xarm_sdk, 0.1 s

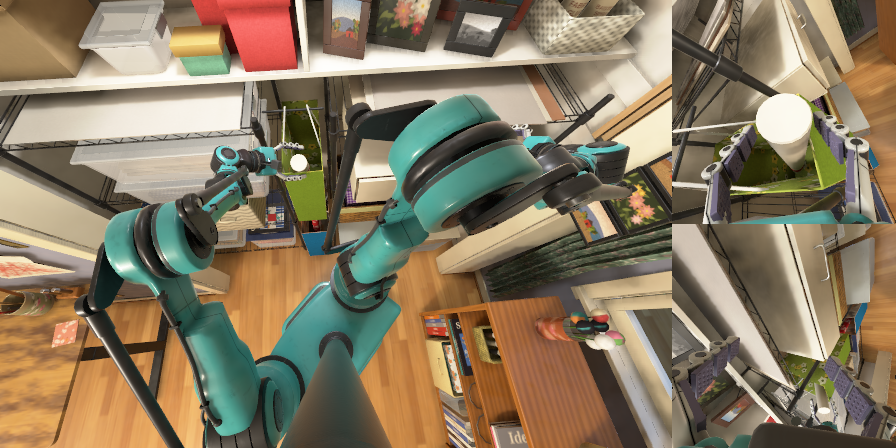R -20 -640 439, 62 -35 -71, -7 87 -49, 116. L 442 -369 283, -27 -78 -56, -60 60 -53, 85. Camera 10 -49 974, 25 -30 -92, -77 -64 0
right.set_servo_cartesian([-20.1, -640.4, 438.8, -145.0, 30.6, -155.7])
right.set_gripper_position(850)
left.set_servo_cartesian([442.4, -369.3, 282.6, -136.7, -39.2, -165.4])
left.set_gripper_position(620)

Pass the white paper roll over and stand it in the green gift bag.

right.set_servo_cartesian([-20.0, -640.2, 438.9, -145.0, 30.6, -155.7])
left.set_servo_cartesian([450.0, -347.0, 302.7, -136.6, -39.2, -165.5])
left.set_gripper_position(667)
